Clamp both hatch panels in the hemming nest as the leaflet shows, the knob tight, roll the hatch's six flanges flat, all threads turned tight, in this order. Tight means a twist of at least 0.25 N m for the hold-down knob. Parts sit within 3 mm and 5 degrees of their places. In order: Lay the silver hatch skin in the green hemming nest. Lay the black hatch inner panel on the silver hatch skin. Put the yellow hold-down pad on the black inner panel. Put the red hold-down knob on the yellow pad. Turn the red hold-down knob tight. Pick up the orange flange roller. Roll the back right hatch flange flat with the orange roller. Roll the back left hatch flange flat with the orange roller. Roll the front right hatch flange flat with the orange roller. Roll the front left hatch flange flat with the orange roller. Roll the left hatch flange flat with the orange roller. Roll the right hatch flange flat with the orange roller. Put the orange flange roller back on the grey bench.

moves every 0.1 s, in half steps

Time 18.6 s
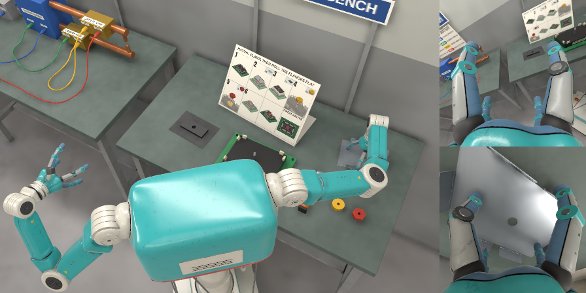C556 R640877493500600500415500553126t500432623i580500618m500573621r422500619e615816425 L364794431547525585586466462126t500573623i573500623m500427623r427500623e355844356

Ri474500507m500496501r521500506
Ri472500508m500494502r524500507
Ri470500508r526500507
Ri468500508m500498501r528500507
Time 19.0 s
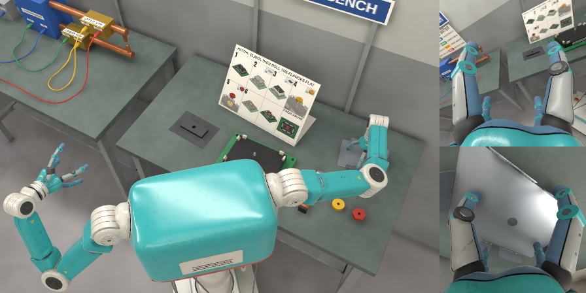C556 R640877493500600500415500553123t500432623i579500618m500569623r422500619e615816426 L364794431547525585586466462126t500573623i573500623m500427623r427500623e355844356

Ri466500508r530500507
Ri464500508r532500507
Ri461500508r534500507
Ri459500508r535500507
